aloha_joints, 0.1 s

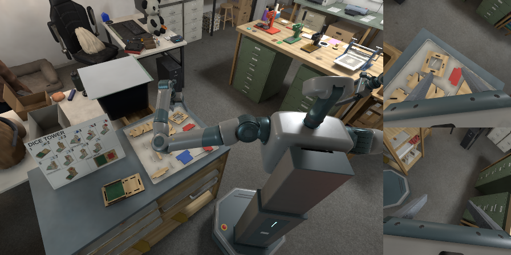R joints 49 67 -14 122 -87 98 -24, 528 -379 299, 39 33 -86, 88 -39 25, 128. L joints -23 66 47 105 -92 100 -1, 410 625 149, 28 -24 -93, -9 -97 23, 91. Torso joints 744. Base. Camera -572 422 1087, 66 8 -75, 14 -99 2
[-0.399, 1.153, 0.824, 1.839, -1.611, 1.741, -0.021, 0.71, 0.852, 1.169, -0.250, 2.123, -1.524, 1.715, -0.427, 1.00, 0.744, 0.000, 0.000, 0.000]

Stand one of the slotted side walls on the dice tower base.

[-0.479, 1.169, 0.840, 1.750, -1.629, 1.757, 0.079, 0.71, 0.850, 1.169, -0.250, 2.124, -1.525, 1.714, -0.427, 1.00, 0.745, 0.000, 0.000, 0.000]
